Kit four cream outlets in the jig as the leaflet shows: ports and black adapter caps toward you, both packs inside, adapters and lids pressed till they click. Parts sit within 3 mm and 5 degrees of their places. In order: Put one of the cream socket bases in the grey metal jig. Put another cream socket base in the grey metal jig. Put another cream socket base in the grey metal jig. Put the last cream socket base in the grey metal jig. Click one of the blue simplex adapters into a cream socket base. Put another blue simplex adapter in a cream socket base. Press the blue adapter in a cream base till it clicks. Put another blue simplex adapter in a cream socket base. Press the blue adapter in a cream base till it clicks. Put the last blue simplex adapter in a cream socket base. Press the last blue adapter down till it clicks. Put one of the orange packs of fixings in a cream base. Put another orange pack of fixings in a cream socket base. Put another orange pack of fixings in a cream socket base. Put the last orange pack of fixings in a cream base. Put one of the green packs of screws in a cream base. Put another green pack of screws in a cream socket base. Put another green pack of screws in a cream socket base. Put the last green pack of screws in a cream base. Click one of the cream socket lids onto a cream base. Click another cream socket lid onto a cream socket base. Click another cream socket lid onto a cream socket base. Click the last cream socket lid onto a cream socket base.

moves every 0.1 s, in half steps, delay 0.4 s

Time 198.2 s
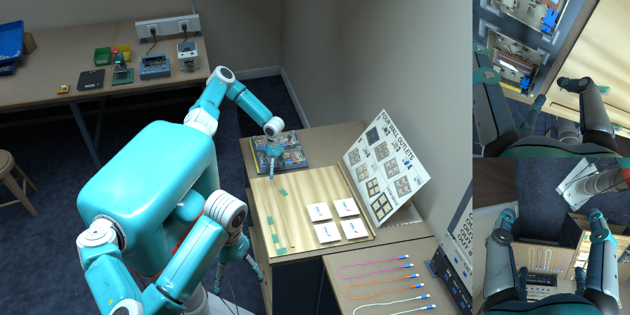C544 R483714379499600500546500589126t500427623i572500623m500572623r428500623e437693333 L522820566500600500596500471029t500521623i601500603m500479623r402500606e471725598

L515506430499562499500
L511512450500550500500
L507516466500534500500
L504512483500518500500
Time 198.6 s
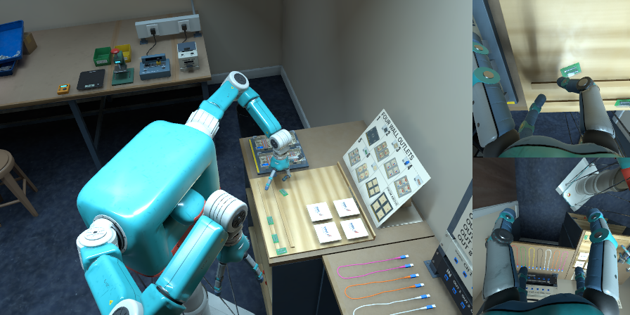C544 R483714379499600500546500589126t500427623i572500623m500572623r428500623e437693333 L526820549499600500575501434029t500521623i602500603m500479623r402500606e481729595

hold
hold
hold
Lt500506500m500497500
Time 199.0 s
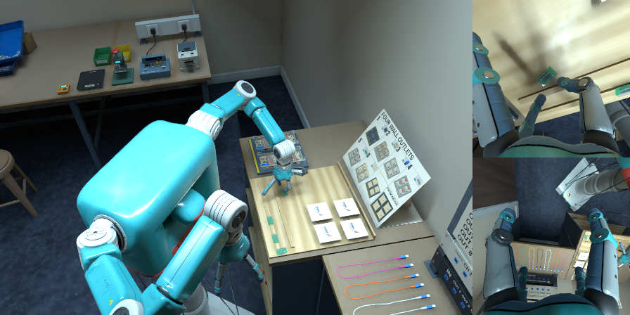C544 R483714379499600500546500589126t500427623i572500623m500572623r428500623e437693333 L529823539500600501549501413029t500521623i602500603m500479623r402500606e489739590

hold
Lt500506500m500497500
Lt500504500m500496500
Lm500496500
Lm500496500
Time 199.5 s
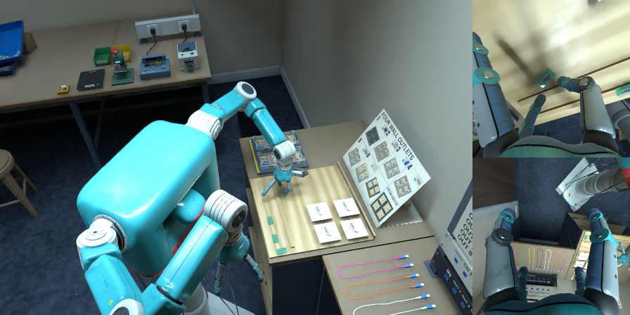C544 R483714379499600500546500589126t500427623i572500623m500572623r428500623e437693333 L529823539500600501549501413035t500526623i602500603m500477623r402500606e489739590

Lm500496500
hold
hold
hold
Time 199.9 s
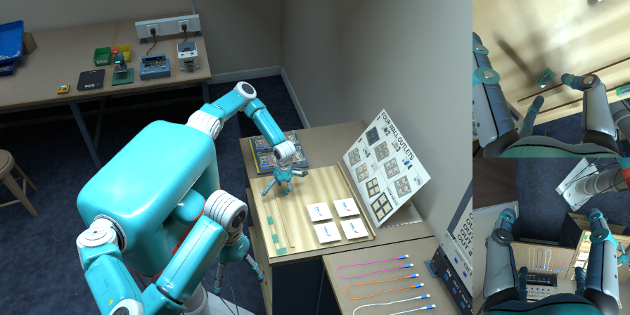C544 R483714379499600500546500589126t500427623i572500623m500572623r428500623e437693333 L529823539500600501549501413042t500529623i602500603m500473623r402500606e489739590

L498502510499498499500
L499508517
L499516514
L498522504
L500522500
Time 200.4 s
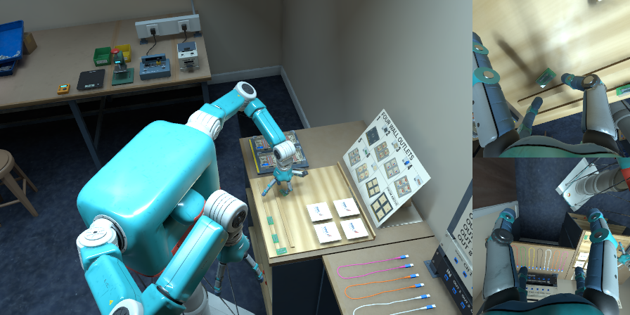C544 R483714379499600500546500589126t500427623i572500623m500572623r428500623e437693333 L529823539500600501549501413046t500529623i602500603m500470623r402500606e489739590

L500520500
L500512500
L499506501
hold
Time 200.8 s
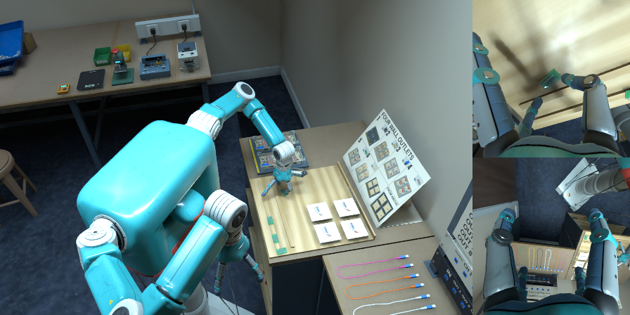C544 R483714379499600500546500589126t500427623i572500623m500572623r428500623e437693333 L529828541500600500549500413046t500529623i602500603m500470623r402500606e487742590

hold
hold
Lt500495500i495500505m500505500r502500502
hold
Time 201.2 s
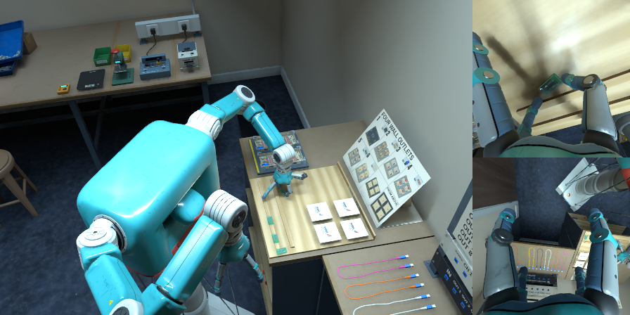C544 R483714379499600500546500589126t500427623i572500623m500572623r428500623e437693333 L529830541500600500549500413046t500529623i602500603m500470623r402500606e487743590

L500498500t500495500m500505500
Lt500495500m500505500
Lt500495500i499500501m500505500
Lt500495500m500505500
Lt500498499i499500501m500504499
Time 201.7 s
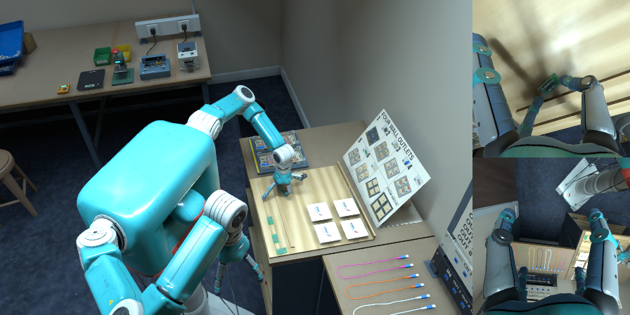C544 R483714379499600500546500589126t500427623i572500623m500572623r428500623e437693333 L529831541500600500549500413038t500525623i598500607m500474623r403500608e487743590

Lt500495497i496500503m500509496r502500502
Lt500493497i495500504m500511496r503500503
Lt500493498i495500504m500511496r505500504
Lt500492498i495500504m500511496r505500504
Lt500492497i495500504m500513495r505500504
L499498501t500491496i494500504m500514494r505500504
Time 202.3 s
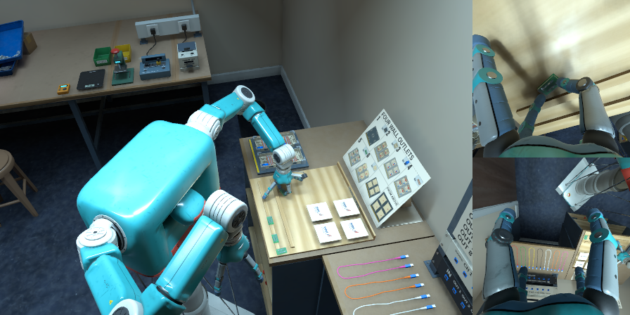C544 R483714379499600500546500589126t500427623i572500623m500572623r428500623e437693333 L529830541500600500549500413028t500520622i596500609m500479623r404500609e487743590

L499482501t500490495i494500504m500516493r506500504
L500462503i494500504m500517492r506500504
L503452519500502500500i494500503r506500504
L507454540500504500500i494500503r506500503
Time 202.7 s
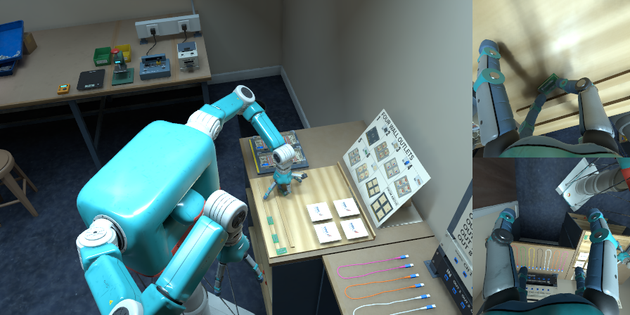C544 R483714379499600500546500589126t500427623i572500623m500572623r428500623e437693333 L529830541500600500549500413026t500519623i589500614m500479623r410500613e487743590

L512466567500508500500
L517480590500510500500t500489495i495500502r504500502
L518490600500512500500i496500502r505500502e487446509
L519496601500512500500
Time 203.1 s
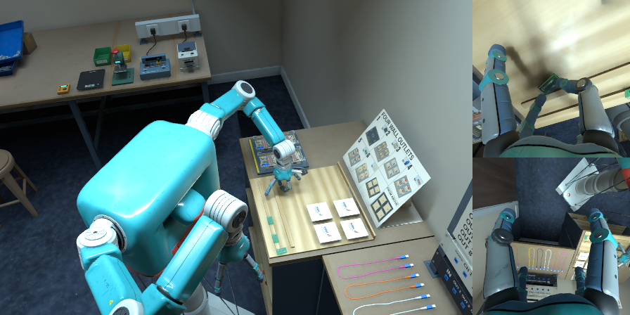C544 R483714379499600500546500589126t500427623i572500623m500572623r428500623e437693333 L530823544500600500548500413026t500519623i581500619m500479623r417500618e487733592

L521498603500512500500
L521498603501512499500
L521496603501512499500
L518498603500512500500
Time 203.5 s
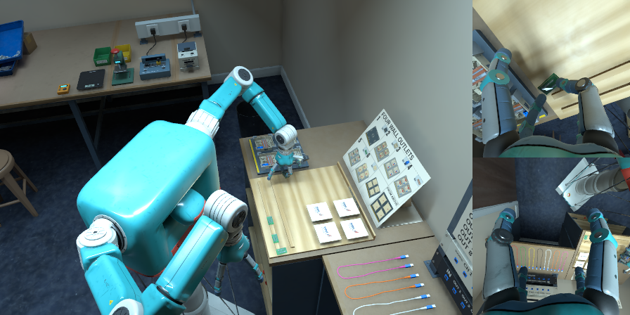C544 R483714379499600500546500589126t500427623i572500623m500572623r428500623e437693333 L533819563500600500541500409026t500519623i576500621m500479623r423500621e485720594

L518498603500512500500
L519498601500512500500
L521498600501514499500
L519500599503514500500
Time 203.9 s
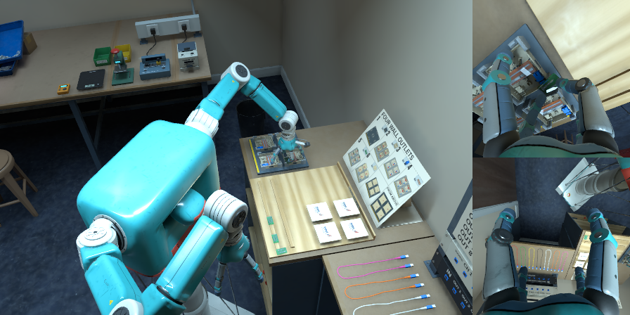C544 R483714379499600500546500589126t500427623i572500623m500572623r428500623e437693333 L538819583500600500534500406026t500519623i575500622m500479623r425500621e483719595

L517502590501512501500
L516506577500512500500
L510512556501510499500
L505516538503506500500
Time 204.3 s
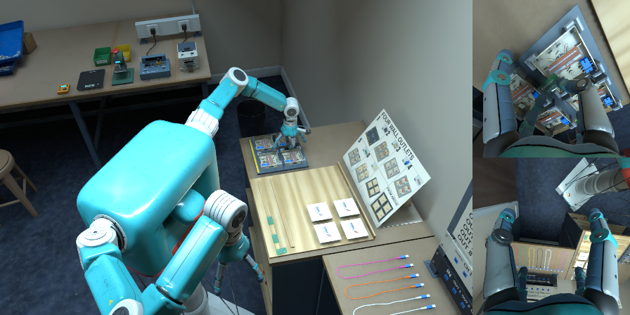C544 R483714379499600500546500589126t500427623i572500623m500572623r428500623e437693333 L543819608500600500524500403026t500519623i575500622m500479623r425500621e482729595

L502510520
L500502506500502500500
hold
hold
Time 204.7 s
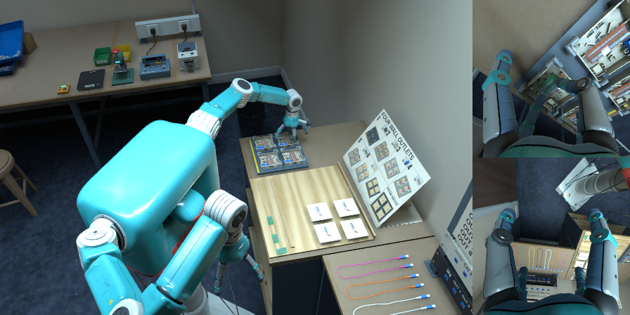C544 R483714379499600500546500589126t500427623i572500623m500572623r428500623e437693333 L546821622500600500517500401026t500519623i575500622m500479623r425500621e488739591

L500504500
L500510500503500500500
L501514499
L500514500
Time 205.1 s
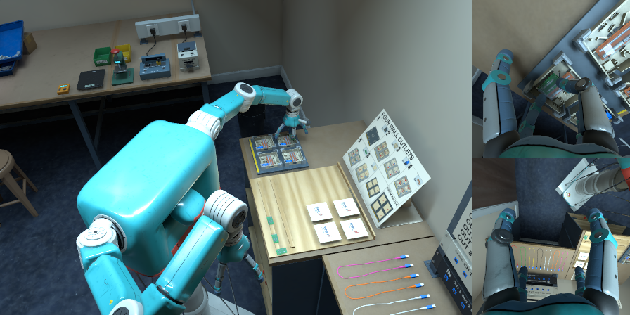C544 R483714379499600500546500589126t500427623i572500623m500572623r428500623e437693333 L546822624500600500516500401026t500519623i575500622m500479623r425500621e489740590

L497510500
L497506500
L499502501
L500500500
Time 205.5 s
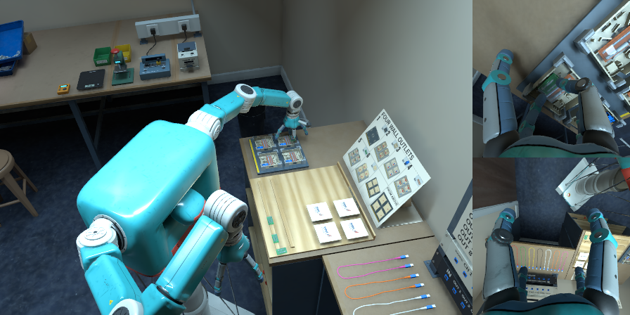C544 R483714379499600500546500589126t500427623i572500623m500572623r428500623e437693333 L546824624500600501516501401026t500519623i575500622m500479623r425500621e489742589

hold
L497500500
hold
hold
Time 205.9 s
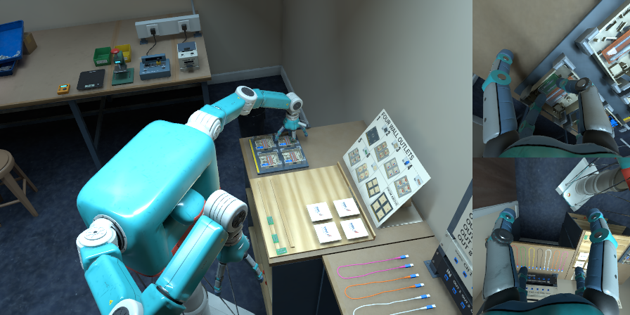C544 R483714379499600500546500589126t500427623i572500623m500572623r428500623e437693333 L546826624500600501516501401026t500519623i575500622m500479623r425500621e490743588

Lt500504499i507500497m500498499r495500497
Lm500497500r493500496
Lt500504499i507500496m500497500
Lt500504499i507500496m500496500r493500496
Lt500505499i506500496m500496500r493500496
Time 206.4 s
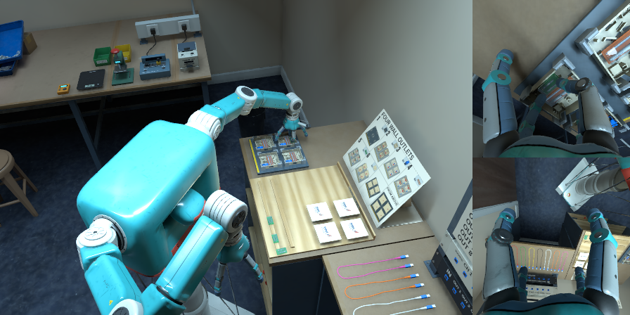C544 R483714379499600500546500589126t500427623i572500623m500572623r428500623e437693333 L546826624500600501516501401026t500519623i575500622m500479623r425500621e490743589

Lt500507501i506500496m500495501r493500496
Li504500497m500495501r494500496
Lt500503502i505500496r494500495
Li505500496r494500495
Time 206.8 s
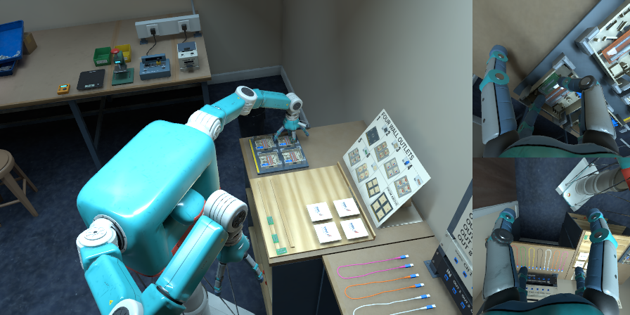C544 R483714379499600500546500589126t500427623i572500623m500572623r428500623e437693333 L546827624500600501516501401033t500523621i583500618m500477623r418500618e490743588

Li505500496r494500495
Li505500496m500499500r496500497
Li504500496
L500494500i503500497r498500498
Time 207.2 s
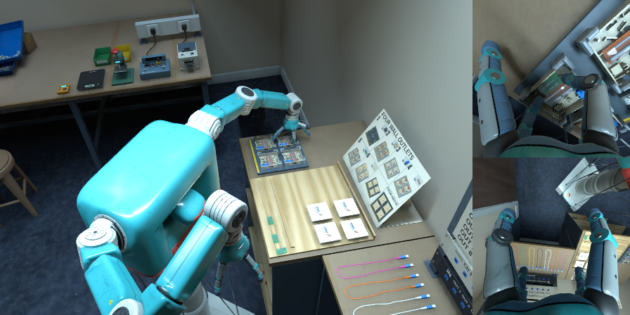C544 R483714379499600500546500589126t500427623i572500623m500572623r428500623e437693333 L546827624500600501516501401045t500530623i590500613m500472623r409500612e490743588

L500478500i503500497r498500498
L497462497
L490462474r498500499
L481470444499500499500e460448531
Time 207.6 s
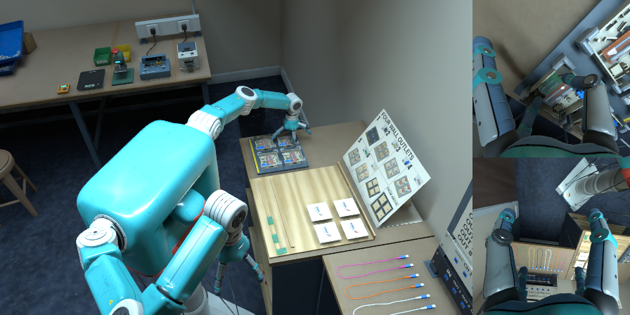C544 R483714379499600500546500589126t500427623i572500623m500572623r428500623e437693333 L546827624500600501516501401046t500530623i595500609m500471623r404500608e490743588

L476482417r498500498
L472490404r499500499
L471494397
L471496394
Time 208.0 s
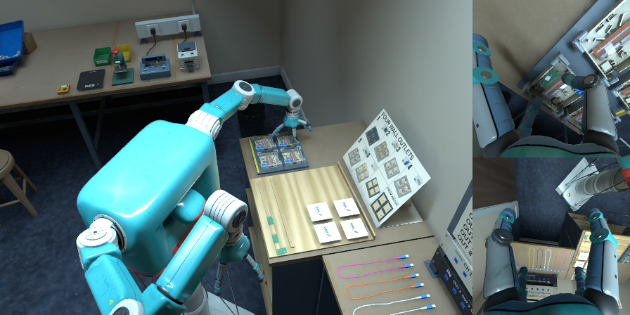C544 R483714379499600500546500589126t500427623i572500623m500572623r428500623e437693333 L545820620500600501516501401046t500530623i598500607m500470623r403500607e483733594

L471498394
L470498395
L470498395
L471498397e510496496
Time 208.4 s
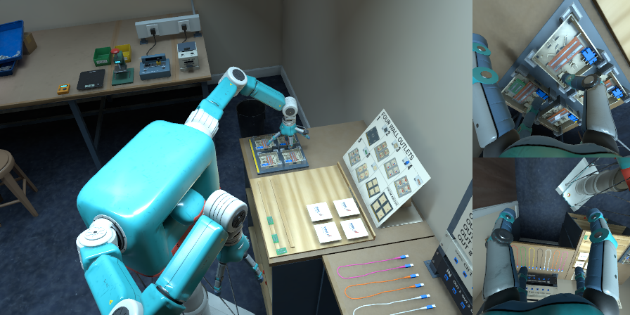C544 R483714379499600500546500589126t500427623i572500623m500572623r428500623e437693333 L539819598501600501515501401046t500530623i598500606m500470623r402500606e480721596

L472496395
L470498395
L471498397
L471498397
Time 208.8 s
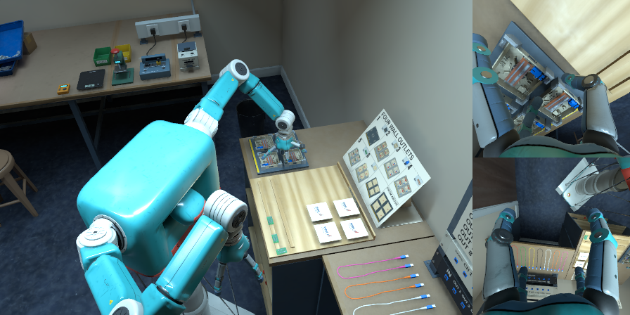C544 R483714379499600500546500589126t500427623i572500623m500572623r428500623e437693333 L533819578500600501515501401046t500530623i598500606m500470623r401500606e483715595

L471498397
L471498397
L472496395499500501500
L470496395
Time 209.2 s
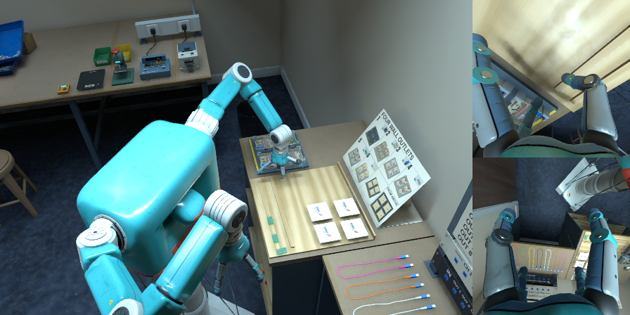C544 R483714379499600500546500589126t500427623i572500623m500572623r428500623e437693333 L527819555501600501515501401046t500530623i598500606m500470623r401500606e485720594

L471498397
L471498400
L473500408
L477502421
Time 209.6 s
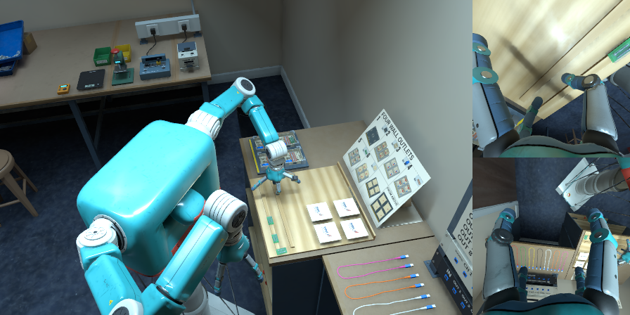C544 R483714379499600500546500589126t500427623i572500623m500572623r428500623e437693333 L520819530500600501516501401046t500530623i598500606m500470623r401500606e490742589

L482508441
L486510458
L494506478
L497502494
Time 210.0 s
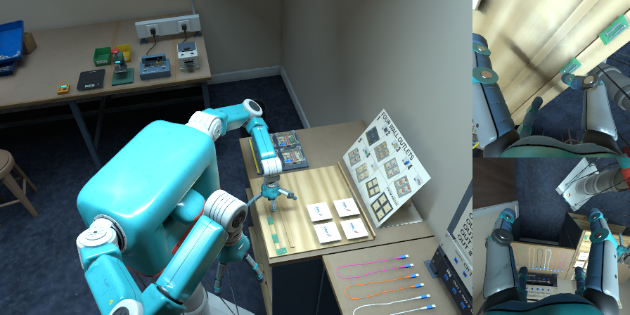C544 R483714379499600500546500589126t500427623i572500623m500572623r428500623e437693333 L514819511500600501516501401046t500530623i598500606m500470623r401500606e495757579

hold
hold
L501502507499500499500
L505510512
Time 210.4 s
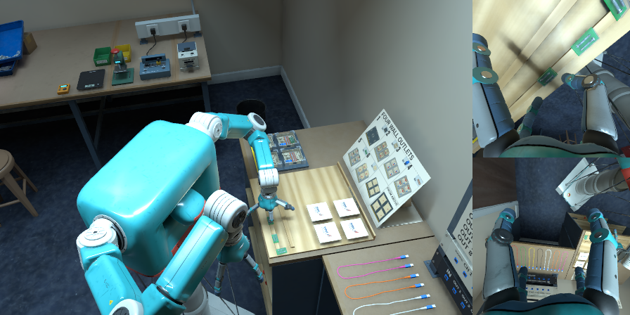C544 R483714379499600500546500589126t500427623i572500623m500572623r428500623e437693333 L512821501500600501516501401046t500530623i598500606m500470623r401500606e497765571

L504518510
L501522504
L499522501
L497520500
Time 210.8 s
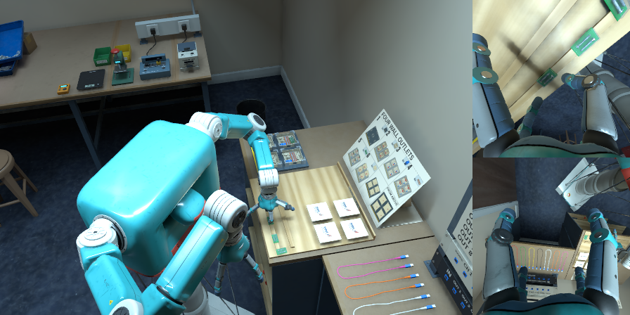C544 R483714379499600500546500589126t500427623i572500623m500572623r428500623e437693333 L512822502501600501516500401046t500530623i598500606m500470623r401500606e496765572

L497514500
L500506500
L500500500
hold
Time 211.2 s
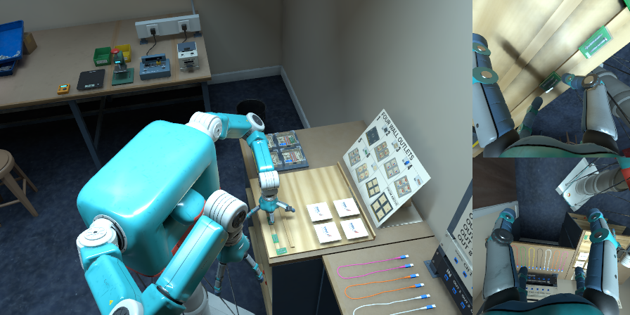C544 R483714379499600500546500589126t500427623i572500623m500572623r428500623e437693333 L512827502501600500516500401046t500530623i598500606m500470623r401500606e495766572

hold
Lt500495500i498500502m500505500r502500502
hold
Lt500495500m500505500r502500502
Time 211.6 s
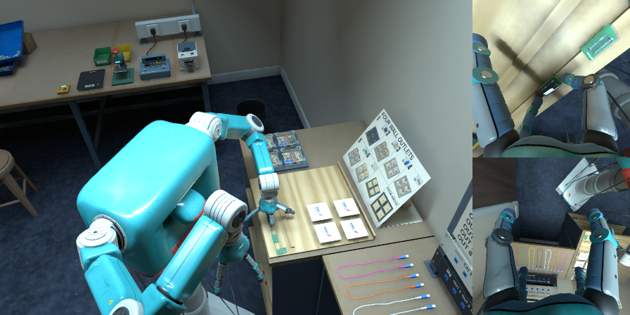C544 R483714379499600500546500589126t500427623i572500623m500572623r428500623e437693333 L512829502501600500516500401046t500530623i598500606m500470623r401500606e495767572

Lt500495500m500506500
Lt500495500m500505500
Lt500495500m500503500
Lt500497498i499500501m500506497r501500501
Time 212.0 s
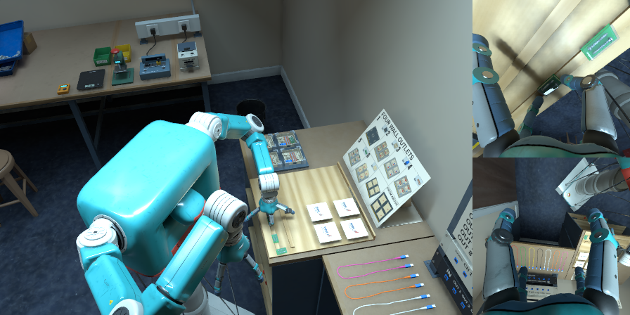C544 R483714379499600500546500589126t500427623i572500623m500572623r428500623e437693333 L512829502501600500516500401040t500526623i597500608m500473623r403500607e495767572

Lt500495497i497500502m500509496r504500503
Lt500494498i496500503m500511496r505500504
Lt500494498i496500503m500510497r505500504
Lt500493498i497500503m500511496r504500503
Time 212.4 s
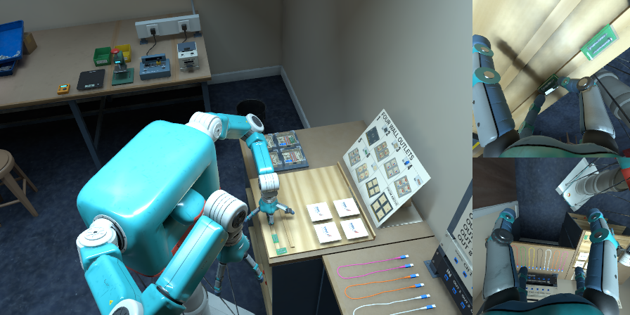C544 R483714379499600500546500589126t500427623i572500623m500572623r428500623e437693333 L512829502501600500516500401031t500521624i596500608m500477624r404500608e495767572

Lt500492497i497500503m500512495r505500504
L499498501i495500504m500513494r506500504
L499482501t500491496i495500504m500515494r506500504
L501466504t500490495i494500504m500516493r506500504
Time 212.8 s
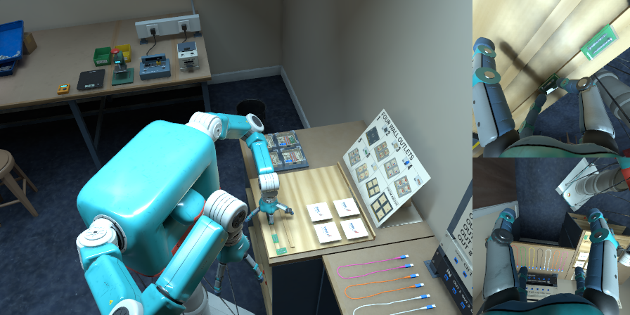C544 R483714379499600500546500589126t500427623i572500623m500572623r428500623e437693333 L512829502501600500516500401027t500520623i592500611m500480623r409500612e495767572

L520466522t500489495i494500504r506500503
L538474544i494500504m500516492r506500503e500460530
L548482567i494500503r506500503
L547486582
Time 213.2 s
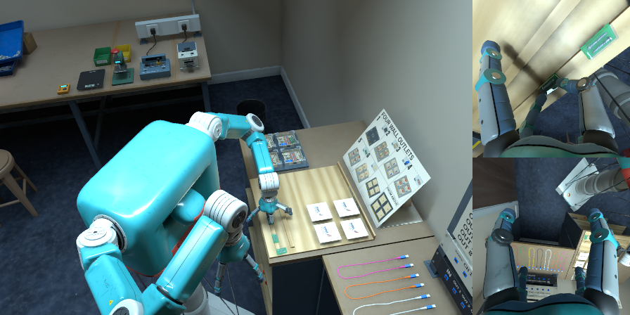C544 R483714379499600500546500589126t500427623i572500623m500572623r428500623e437693333 L512826503501600500516500401026t500520623i588500615m500480623r415500617e496765573

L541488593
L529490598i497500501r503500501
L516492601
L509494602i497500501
